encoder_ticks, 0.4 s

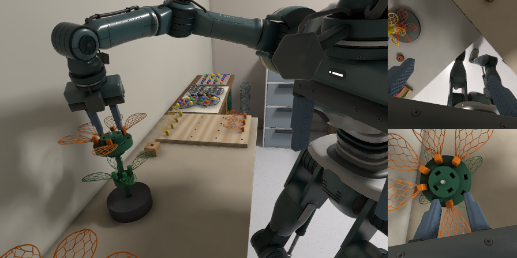R joints 108 16 -110 60 103 -99 -43, 569 -168 269, -6 -27 -96, -99 12 3, 35. L joints -10 133 32 127 134 -77 48, 312 237 345, 0 0 -100, -1 -100 0, 110. Torso joints 435. Base. Camera 512 404 518, -23 -86 -46, -95 30 -9
3278,2226,799,2730,3218,921,1555,35,1936,3560,2413,3495,3573,1169,2594,110,435,0,0,2048

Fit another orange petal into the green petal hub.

3369,2444,789,3047,3275,924,1802,47,1935,3561,2413,3495,3573,1169,2594,110,435,0,0,2048
